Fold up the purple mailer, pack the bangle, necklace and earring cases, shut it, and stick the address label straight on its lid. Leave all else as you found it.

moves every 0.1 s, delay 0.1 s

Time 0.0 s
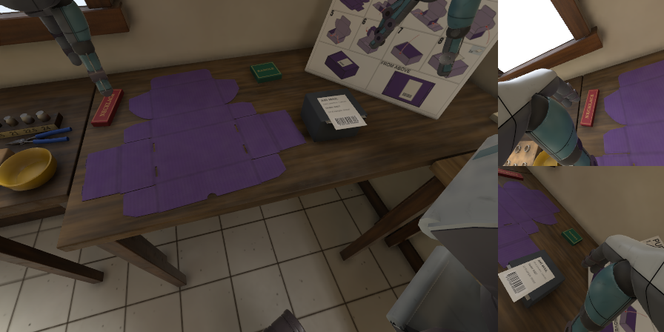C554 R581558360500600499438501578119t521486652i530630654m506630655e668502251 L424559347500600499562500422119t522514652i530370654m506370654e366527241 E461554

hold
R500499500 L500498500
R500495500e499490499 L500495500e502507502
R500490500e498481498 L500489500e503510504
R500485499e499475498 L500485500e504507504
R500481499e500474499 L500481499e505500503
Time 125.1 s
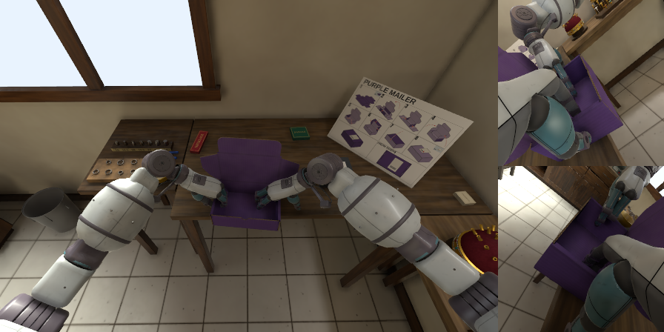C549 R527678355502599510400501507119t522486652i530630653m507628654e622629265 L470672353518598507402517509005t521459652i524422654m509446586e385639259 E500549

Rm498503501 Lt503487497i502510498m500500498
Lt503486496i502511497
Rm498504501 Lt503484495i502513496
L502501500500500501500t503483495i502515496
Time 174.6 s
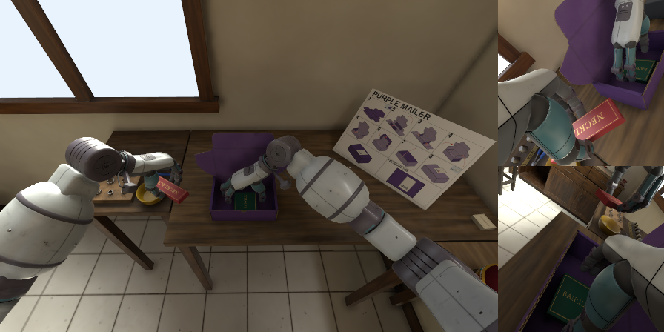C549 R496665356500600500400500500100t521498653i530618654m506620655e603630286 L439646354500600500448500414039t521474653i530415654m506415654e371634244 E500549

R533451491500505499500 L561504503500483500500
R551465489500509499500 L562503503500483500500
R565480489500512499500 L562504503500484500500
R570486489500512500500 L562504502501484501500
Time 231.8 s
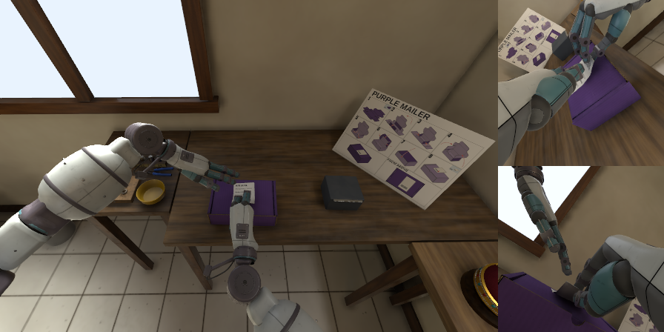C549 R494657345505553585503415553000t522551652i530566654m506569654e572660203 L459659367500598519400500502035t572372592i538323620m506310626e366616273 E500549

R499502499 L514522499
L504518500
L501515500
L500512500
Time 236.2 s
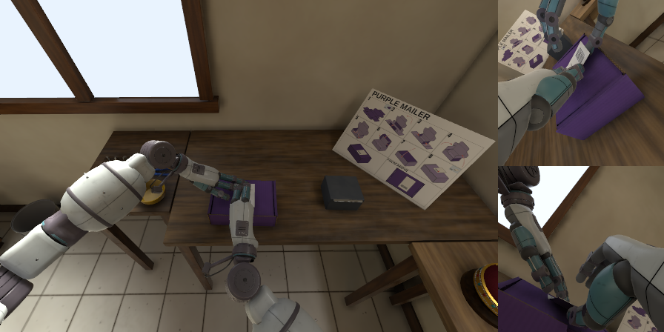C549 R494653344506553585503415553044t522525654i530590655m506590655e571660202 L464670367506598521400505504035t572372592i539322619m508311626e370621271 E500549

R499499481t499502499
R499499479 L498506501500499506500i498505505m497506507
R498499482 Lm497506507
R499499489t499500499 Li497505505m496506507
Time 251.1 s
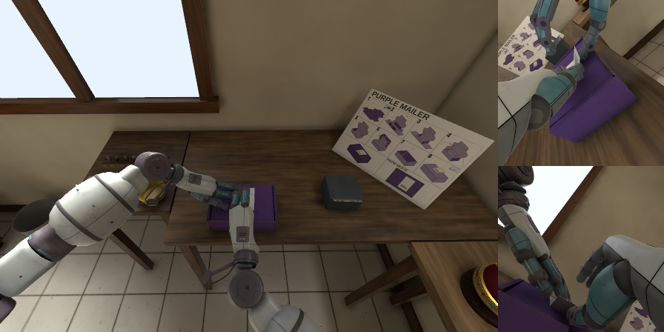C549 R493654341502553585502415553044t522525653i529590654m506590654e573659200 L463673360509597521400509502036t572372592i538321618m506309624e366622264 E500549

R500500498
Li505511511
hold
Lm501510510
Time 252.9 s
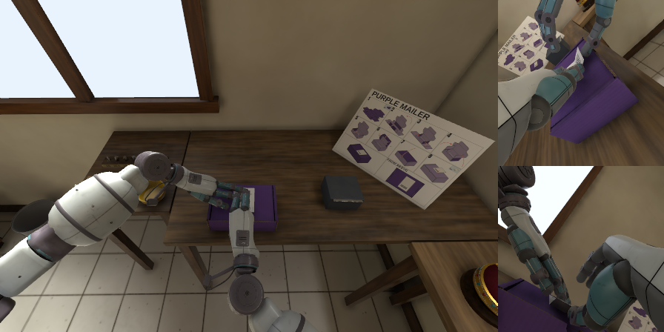C549 R493653336502553585502415553044t521526653i529590654m506590654e574658196 L463671359508597521400508502034t572372592i539324621m507311627e366621263 E500549

R507503479 L498502499m500509508
R519507482 L498504499i503509509
R531510485 Li503507507m500507506
R536511488500499500500 L497507499m500507506
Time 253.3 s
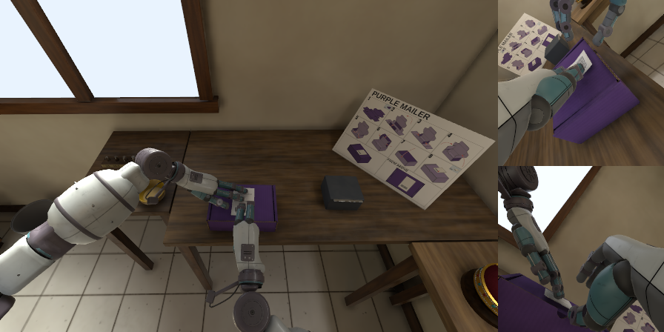C549 R500655329502553585502415553044t521526653i529590654m506590654e583654190 L463670359505598521400505502032t572372592i539326623m507314629e366621264 E500549

R534514491 Li502506506
R528515498
R519517503 Li501505505
R512515507 Li501504505m501506506
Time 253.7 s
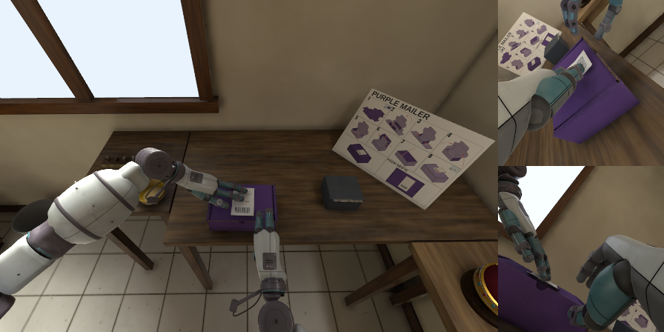C549 R511661327501553585501415553044t521526653i529590654m506590654e595650188 L463670359505598521400504502032t572372592i539325622m506314628e365621265 E500549

R507514508 Li501504504m501505506
R506514507e505500508 Li502504504
R504514506 Li501505504m501505506
R502513504 Li501504504m501504504
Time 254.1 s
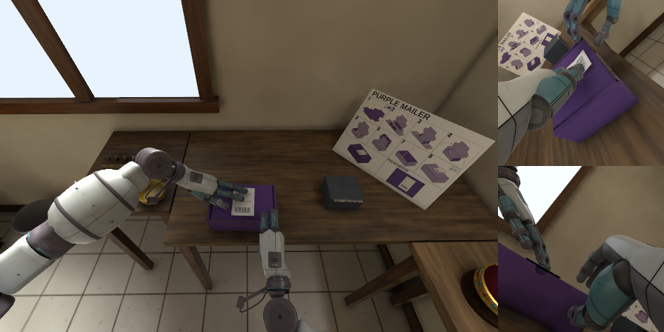C549 R514666329501552585501415552044t521526653i529590654m506590654e597650191 L463670359505598521400504502033t572372592i538324621m506312628e365620264 E500549

R500512503 L498507495i501503504m501503504
R500512502 L498507487i501504504m501502503
R500510502 L498507479i502503503
L499507475m504502503
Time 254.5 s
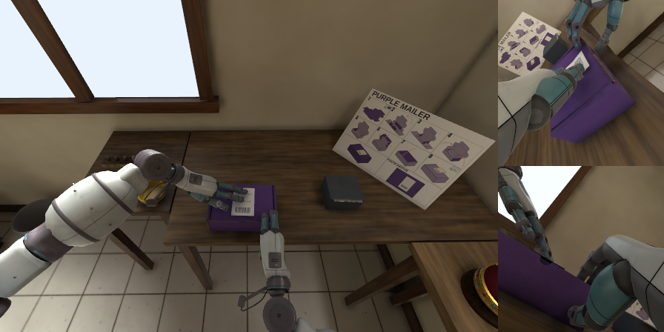C549 R514669330502552585501415552046t521526653i529591654m506592654e597650192 L463670356504598521400504501034t572372592i536324621m504311627e365620263 E500549

Ri501497500m500496500 L499507476m504502503
L500507477i504503503m505502503
Ri501495500m500494499 L499508481m505503504
Rm501493499 L499510487
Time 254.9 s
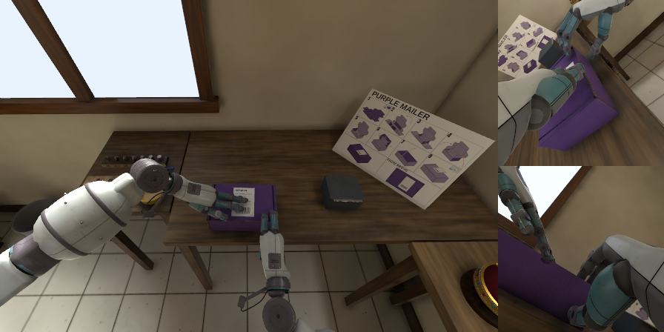C549 R514670330502551586501414551047t521526653i530593654m506594655e597650192 L462671347504598521400504500035t572372592i536323619m505310626e360619256 E500549

Ri500494500 L497510494i505503504m505504504
Rm500492499 L494507497m506503503
Ri500494500 L488505499m506505504
Ri500493500m500492499 L481503501i505504504m506503503
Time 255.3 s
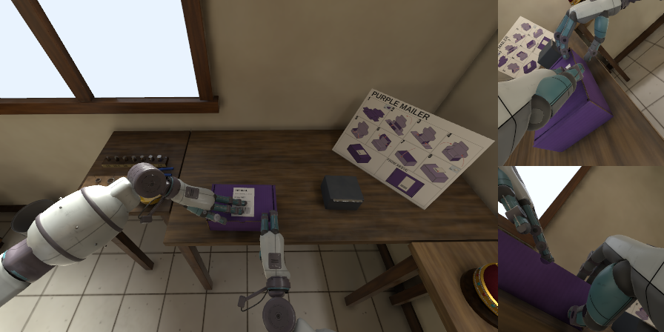C549 R514669330502551586501414551046t521526653i530592655m506593655e597650192 L461671345505598521400505501036t572372592i539322619m506310626e358618255 E500549

R500506502m500491499 L481504509i503503503m505505504
L487504521i501503503m504503502
Ri500493499m500491498 L495505531i499504504m502503501
Rm500490498 L497505536m499504502
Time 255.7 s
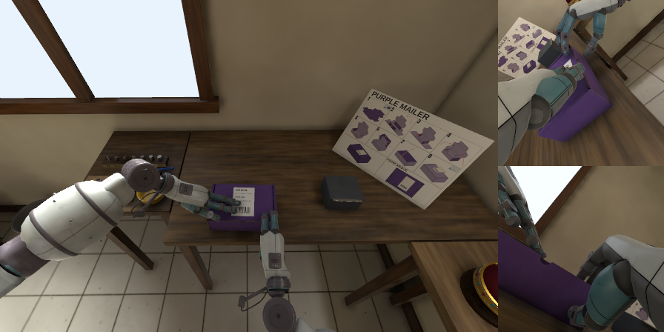C548 R514669331502551586501414551046t521526653i530592655m506593656e597650193 L456670352505598522400504503035t572372592i542323619m513310626e359617258 E500549

Ri500492498 L503505532m499502500
Rm500489497 L510504525i497504505m498503501
L517504515i496504505m497503501
Ri500492499 L523505508i495504505m497503502
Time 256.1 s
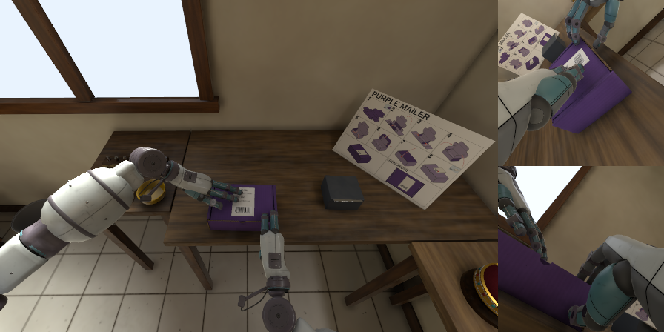C549 R515669331502551586501414551045t521526653i530591655m506592655e597650192 L460670361504598521400504504035t572372592i541322619m511311624e365619266 E500549

L523505498i495504505m496501501
Rm501489497 L519505488500498504500m495500501
L512505479m496502503
L506506472m497502503
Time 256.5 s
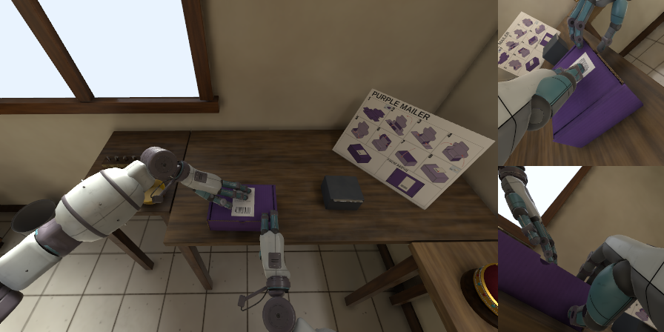C549 R514669330502551586501414551044t521526653i530590655m506591655e597650192 L467670357504598521400504502034t572372592i533323620m505312624e367622265 E500549

Rm500488497 L501506469m499502504
L499506468m501502504
L499505476i504504504m503503505
L499505487i505503504m504503504
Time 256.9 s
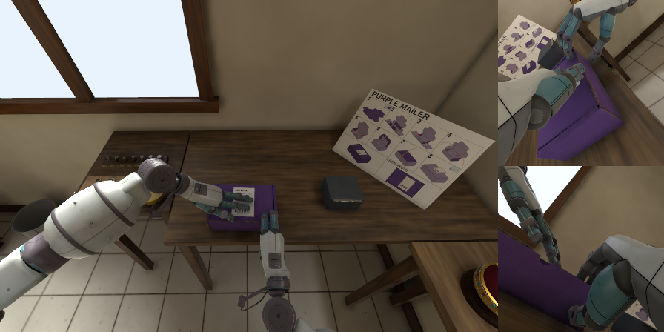C549 R514669330502551586501414551044t521526653i530590655m506591655e597650192 L467671346503598521400503500035t572372592i532323620m502311625e363621258 E500549

Rm500488496 Li506503504m505503505
Ri499492498 Li507503503m505503504
Li507502502m506502503
L500505498i507502502
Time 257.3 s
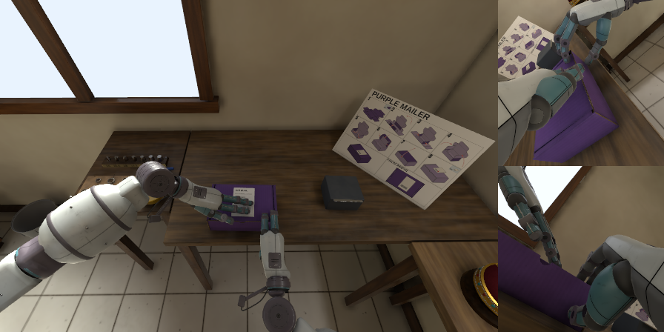C549 R514669330502551586501414551044t521526653i529589654m505590654e597650192 L467671345504598521400504500035t572372592i536323620m504311626e362621257 E500549

R500505500i500493499m501488497 L500502498i506503503m506502502
R500501500 L500499499
R500495499 L500493499m505502503
R500489496498500500500 L498487499
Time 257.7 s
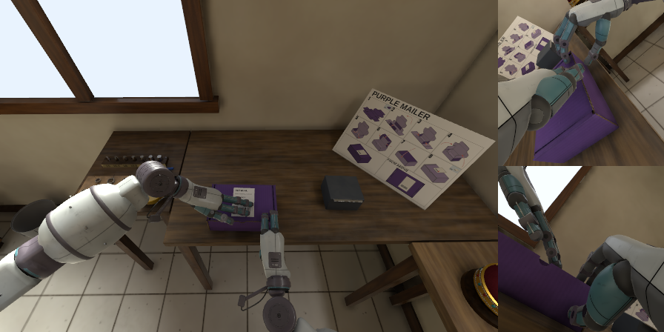C549 R514668330502552586501414552041t521526653i529588654m506588654e597650192 L467670345503598521400503501034t572372592i540324620m508311626e362620257 E500549

R500482490i500497500 L495480500i500502502m502501501
R502477484i500503500m500501500 L489475501i497498498m498499498
R511473479i500506501m499509502e517487483 L477475501i496497497m496498497
R523469478i500506501m499510503 L466477503
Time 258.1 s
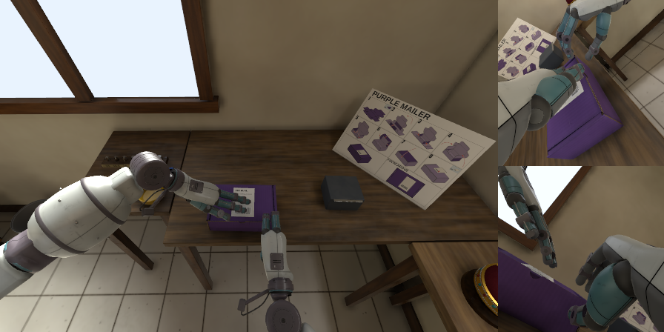C549 R516659325502553585501415553038t521526653i529586654m506582652e599647186 L463660345501598521400500502034t572372592i539324621m508311627e358615259 E500549

R535467478 L454482505
R542467480m500504501 L447486506
R543470481 L443489507
R539473484m500501500 L443490507
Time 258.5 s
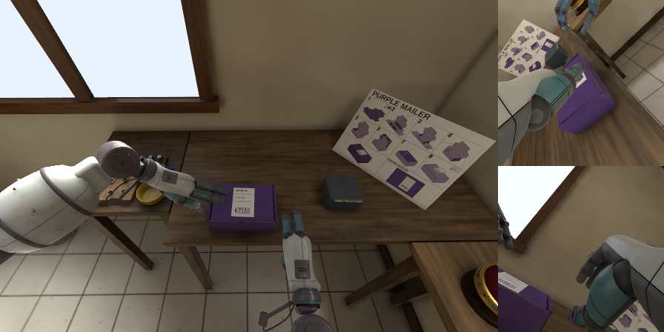C549 R531645316501553585501415553043t521526653i529589655m506590654e616635178 L443653347501598521400500502035t572372592i538323620m506310626e347603253 E500549

R532478487 L448490507
R524484490 L453491507
R514492495e515486498 L463493505
R505498498 L472496503
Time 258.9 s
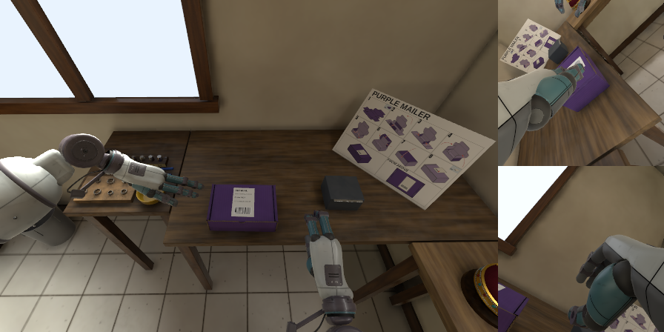C549 R541638312501553585501415553044t521526653i529589655m506590654e627624175 L424648350501598521400501502035t572372592i538323620m506310626e340593247 E500549

L484498502
R500501500
hold
hold
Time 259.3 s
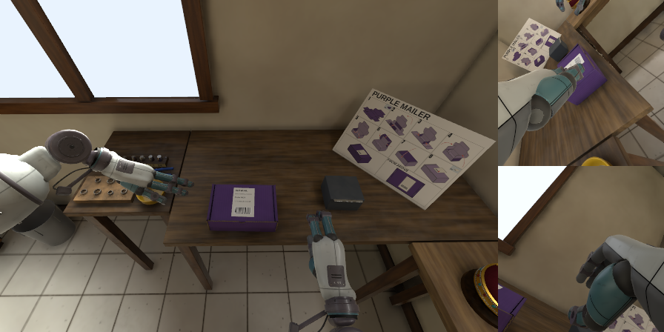C549 R541638312502553585501415553044t521526653i529589655m506590654e627624176 L420648350501598521400500502035t572372592i538323620m506310626e339591246 E500549

hold
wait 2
R500501499 L500502500
hold
hold
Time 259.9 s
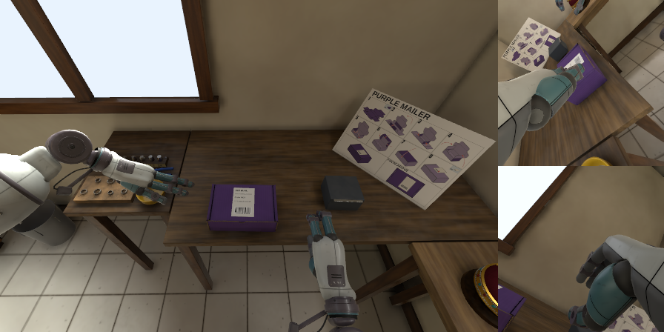C549 R541638312502553585501415553044t521526653i529589655m506590654e627624175 L420648350501598521400500502035t572372592i538323620m506310626e339592246 E500549

hold
hold
hold
hold
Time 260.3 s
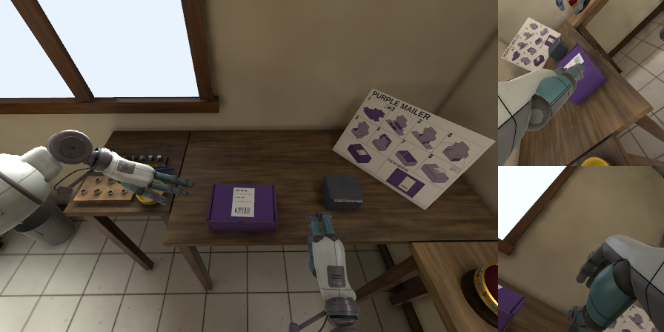C549 R541638312502553585501415553044t521526653i529589655m506590654e627624175 L420648350501598521400500502035t572372592i538323620m506310626e339592246 E500549

hold
hold
hold
hold
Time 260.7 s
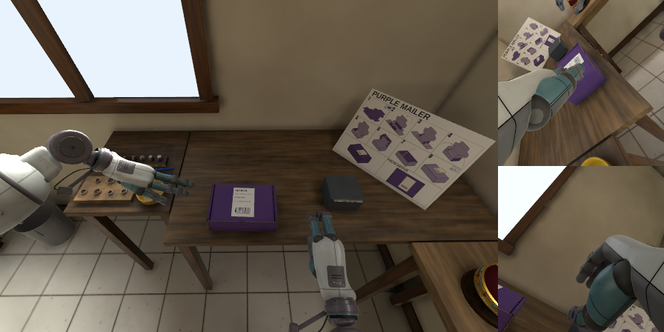C549 R541638312502553585501415553044t521526653i529589655m506590654e627624175 L420648350501598521400500502035t572372592i538323620m506310626e339592246 E500549

done
